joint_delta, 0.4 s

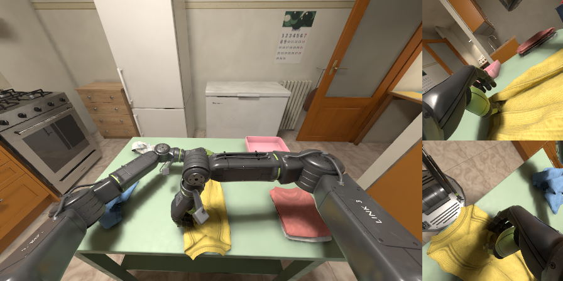R joints 83 9 -88 105 85 -78 -9, 332 61 835, 10 -38 -92, -22 89 -39, 35, tips 15 21 124, 21 72 125, 4 71 125, -12 71 122, -28 73 109. L joints 60 28 -64 64 135 -55 -82, 561 17 833, 5 -61 -79, -8 79 -61, 35, tips 15 -22 124, 21 -72 125, 4 -72 125, -12 -71 122, -27 -73 110. Torso joints 327. Base. Camera 111 3 1312, 81 2 -58, 2 -100 0

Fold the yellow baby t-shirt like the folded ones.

R487524539521499543519499t500501500i500499500m500500500r500500500l500501500 L523553486546509502531499t500500500i500500500m500500500r500500500l500500500
